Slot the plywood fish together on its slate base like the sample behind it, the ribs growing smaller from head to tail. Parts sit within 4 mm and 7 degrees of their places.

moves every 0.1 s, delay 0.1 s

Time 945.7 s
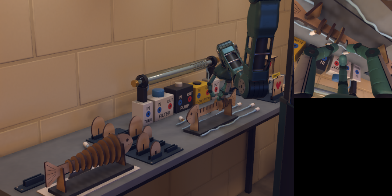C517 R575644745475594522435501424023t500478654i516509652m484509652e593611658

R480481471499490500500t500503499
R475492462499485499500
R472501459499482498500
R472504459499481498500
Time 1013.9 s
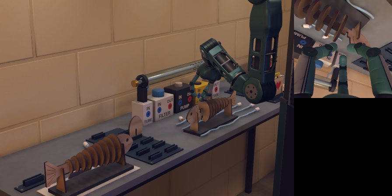C517 R552638721471593522438500421025t500476654i517510652m483510652e596611647

R472500488500481500500
R474500490500480500500t500502499
R474501490500480500500
R474501490499480500500
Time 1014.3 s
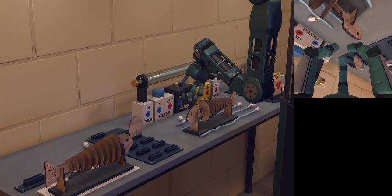C517 R539638716466593513465500406023t500480653i517510652m483510652e594611649

R474501490500481500500
R474500491500481500500
R475501490500481500500
R475500490500480500500
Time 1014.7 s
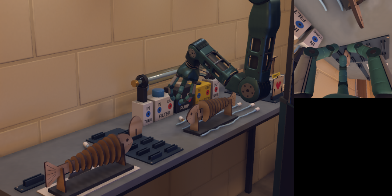C517 R528638711465594503492500400023t500480653i517510652m483510652e591611652

R474500490500480500500
R474501490500481500500
R474501490500481500500
R474501490500481500500
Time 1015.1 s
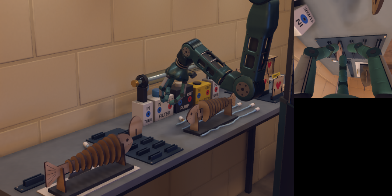C517 R518639707466594494517500401023t500480653i517510652m483510652e588611655

R474500490500480500500
R474500490500480500500
R474501490500481500500
R474501490500481501500
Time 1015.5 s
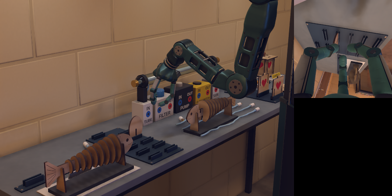C517 R506639702470594484547500412023t500480653i517510652m483510652e580609660

R473500490500481501500
R470500488500481500500
R468502487500483500500
R476510490500488500500
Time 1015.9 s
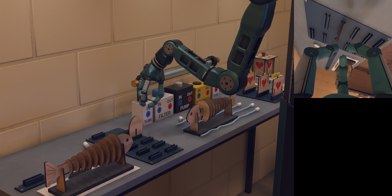C517 R496639698475594477567500426023t500480653i517510652m483510652e574607663

R486516494
R495512498
R499504499500500501500
R501500500
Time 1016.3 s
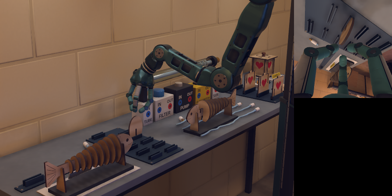C517 R489644695478594475575500433023t500480653i517510652m483510652e569606665

hold
R500501500
R500506500
R500511500
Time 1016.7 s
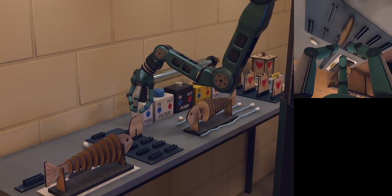C517 R489644695477594475575500434023t500480653i517510652m483510652e570606664

R501514500
R500514500t500503500i498499500m502499500
R500514500t500505500i496498500m504498500
R500512500t500505500
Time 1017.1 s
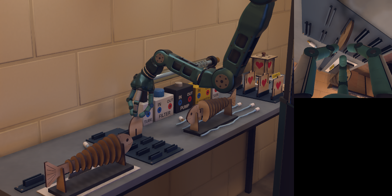C517 R489650696477594475575500434021t500482653i516509652m484509652e571606664

R500507500t500505500i496498500m504498500
Rt500505500i496498500m504498500
R500500500t500505500i496498500m504498500
Rt500500499i501500500m504498500
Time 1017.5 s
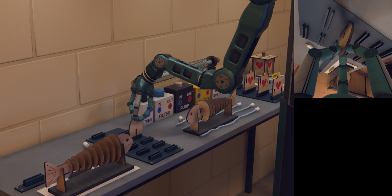C517 R489653695477594475575500434012t500487653i513507652m487507652e571606664

Rm505497500
Rm505497500
Rt500509496i491495495m508495495
Rt500522489i475486484m522487483
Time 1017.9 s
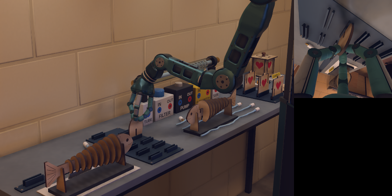C517 R489653695477594475575500434011t500486653i513508652m490506654e571606664

Rt500532479i465480470m533481468
Rt500535475i468481470m534480466
R500498500i470482472m531481468
R500489500t500534476i469482469m531481469
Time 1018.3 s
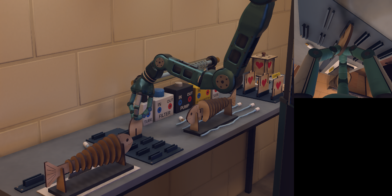C517 R489653696477594475575500434001t500487652i506503649m495503650e571606664

R501479500500501500500m530481469
R508471503500504500500m530481470
R516469506500509500500m530481470
R523475509500514500500m530481470
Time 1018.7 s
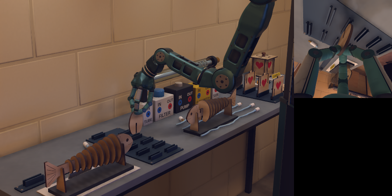C517 R490645696476594475573500432001t500487652i506503649m495503650e571606664

R527484510499517500500m530480470
R528489510499519500500m530480470
R527489509500519499500m529480470
R526489509500519499500m529480470
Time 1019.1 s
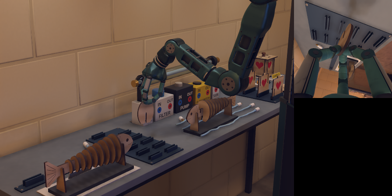C517 R500637700471594481555500417001t500487652i506503649m495503650e577608661

R526490510500519500500t501535475m529480470
R527490510500519500500t501535475m529480470
R527489510500519500500t501535475m529480470
R527489510500519499500t501535475m529479471
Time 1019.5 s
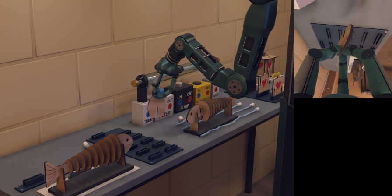C517 R511633704466594490530500405001t500487652i506503649m495503650e582610658

R526490510500519499500t501535475m528479471
R526490509500519500500t501535475m528479471
R526490509500519500500t501535475m528479471
R526489510500519499500t501535475m528479471
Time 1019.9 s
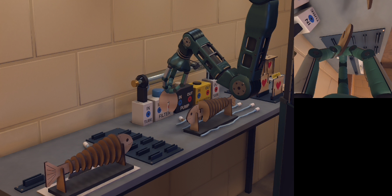C517 R523628708465594499503500400001t500487652i506503649m495503650e586610656

R526489510500519499500t501535475m528479471
R526489510500519500500t501535474m528478471
R526490510500520500500t501535474m527478471
R526490510500519499500t501535474m527478471
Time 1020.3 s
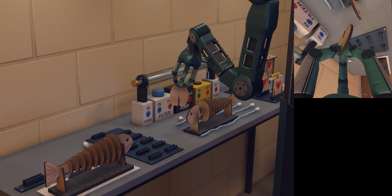C517 R534623713466594509475500403000t500487652i506503649m495503650e587611656

R526490510500519499500t502535474m527478471
R527491510500519500500t502535475m527478472
R527494510500519500500t502535475m527478472
R524506509500516499500t502535474m527477472
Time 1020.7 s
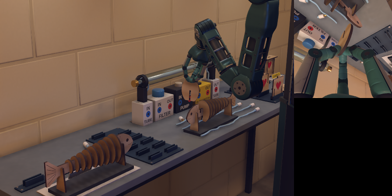C517 R545619717469593518449500414000t500487652i506503649m495503650e587610657

R520518508500512499500t502535474m526477472
R513524504500507500500t502535474m526477472
R505521501500503500500t502535474m526477472
R500513500t502535475m526477473
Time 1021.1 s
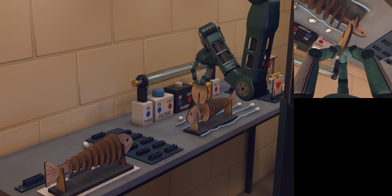C517 R553625720473594523435500424000t500487652i506503649m495503650e591611654

Rt502535474m525477473
Rt502535474m525477473
Rt502535474m525477473
Rt502535474m525477474
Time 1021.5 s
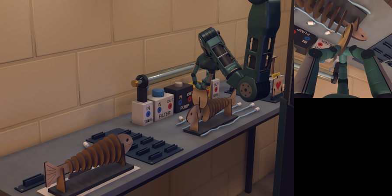C517 R553628721474594523434500425000t500487652i506503649m494503650e592611652

R500501500t502535474m524477474
R500502500t502535474m524477474
R500503500499501500500t502535474i469481469m524477475
R500503501t502535474i469481469m524477475
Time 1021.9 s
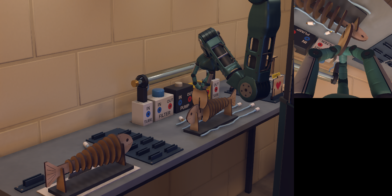C517 R553629721474594523434500425000t500487652i506503649m494503650e592611652

R500504501t502535474i469481468m523477475
R500505500t502535474i469481468m523477476
R501506500t502535474i469481468m523477476
R500506500t502535474i469481468m523477476
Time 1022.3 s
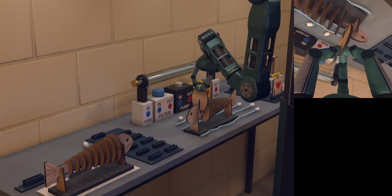C517 R553631721474594523434500425000t500487652i506503649m494503650e593611652

R500506500t502535474i469480468m522477477
R500506500t502535474i469480468m522477477
R500507500t502535474i469480468m522477478
R500507500t502535474i469480468m521477478
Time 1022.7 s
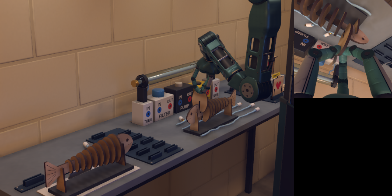C517 R553633721474594523434500425000t500487652i505503649m494503650e593611651

R500508500t502535474i469480467m521477478
R500508500t502535474i469480467m521477478
R500508500t502535474i469480467m521477479
R500508500t502535474i469480467m520477479
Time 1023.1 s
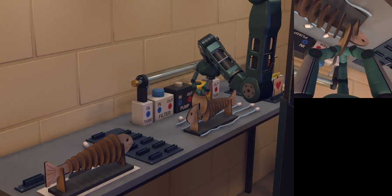C517 R553635721474594523434500425000t500487652i505503649m494503650e594611649

R500508500t503535474i469479467m520477479
R500508500t503536474i469479467m520477480
R500508500t503536474i469479467m519477480
R500508500t503536474i469479466m519477480
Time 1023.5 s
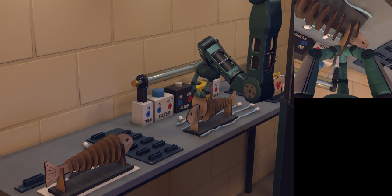C517 R553637721474594523434500425000t500487652i505503649m494503650e595611649

R500507500t503536473i469479466m519477480
R500507500t503536474i469479466m519477481
R500508500t503536474i469479466m518477481
R500508500t503536473i469478465m518477481
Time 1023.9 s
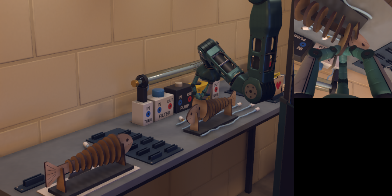C517 R553640721474594523434500425000t500487652i505503649m494503650e596611648

R500508500t503536473i469478465m518477481
R500508500t503536473i469478465m517477481
R500508500t503536473i469478465m517477482
R500508500t503536473i469478465m517477482
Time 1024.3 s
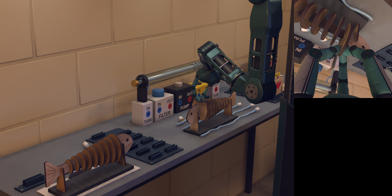C517 R553642721474594523434500425000t500487652i505503649m494503650e596611647

Rt503536474i469478465m516477483
Rt503536474i469478465m516477483
Rt503536473i469478464m516477483
Rt503536473i469478464m516477483
Rt502528482i474482475m515485488
R500501500t501510495i490493493m504494497
Rt500499500i501500500m499500500
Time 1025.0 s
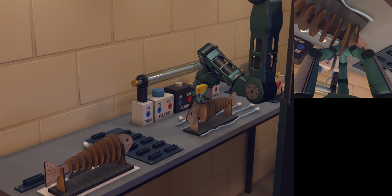C517 R553643721474594523434500425001t500487652i505503649m494503651e597611647

Rt500499500
Rt500499500i502501500m499501500
R499499500t500499500i502501500m498501500
R500496500t500499499m498501499
R500490500t500499499i502501500
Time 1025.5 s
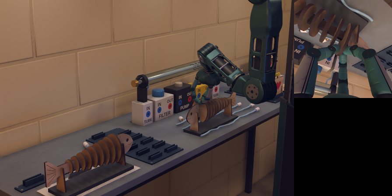C517 R553644721474594523434500425007t500484653i508504649m492505651e597611647

R500486500i501500500
R500487500
R499490499t500501500i501501501m497502501
R496495495i503502502m496502502
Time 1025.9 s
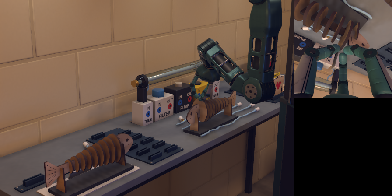C517 R554639721474594523434500425010t500483652i509505649m491505650e595611648

R494499492i504502502m496502502
R496505493i504502502m497502501
R498508496t500499500
R500510499i502501501
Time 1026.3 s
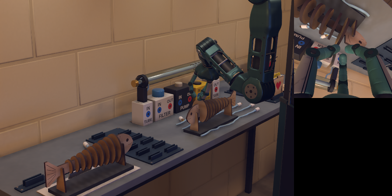C517 R552638718474594523434500425014t500484652i512507651m487508652e596611648

R500510499t500498501
R501510499
R500508500t500497502
hold
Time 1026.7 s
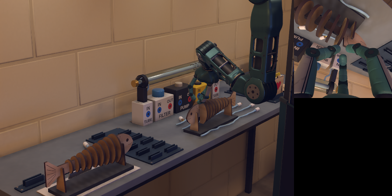C517 R552641718474594524434500425015t500486651i514508652m486508652e597611647

Rt500495503
Rt500494503
Rt500493503
R500505499t500489504i503502500m497502500
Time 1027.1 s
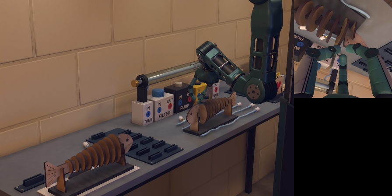C517 R552641718474594524433500425015t500486651i514508652m486508652e597611647

R500499499t500482504i508505500m492505500
R500491499t500475503i513507500m488507500
R500482501t500470501i516509501m485509501
R500474501t500483498i516509500m484509500
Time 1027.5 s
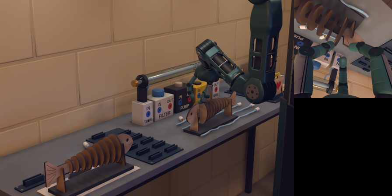C517 R552638718474594523434500425042t500466654i523513652m477513652e596611647

R500470500t500495498m488507500
R500469499t500503499i507504500m493504500
R500474500
R500481500t500502500
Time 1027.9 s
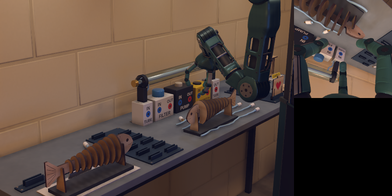C517 R552626718474594523434500425069t500456652i536521652m464521652e592611652

R500490500
hold
R500500500
hold
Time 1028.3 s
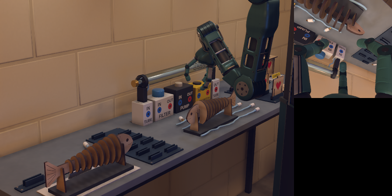C517 R552622718474594523434500425069t500457652i537521653m463521652e589611655

hold
hold
hold
hold
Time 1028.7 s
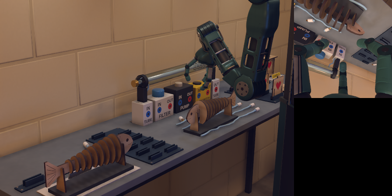C517 R552622718474594523434500425069t500457652i537521653m463521652e589611655

hold
hold
hold
hold
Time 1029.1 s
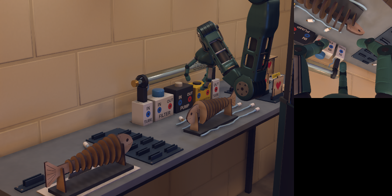C517 R552622718474594523434500425069t500457652i537521653m463521652e589611655

done
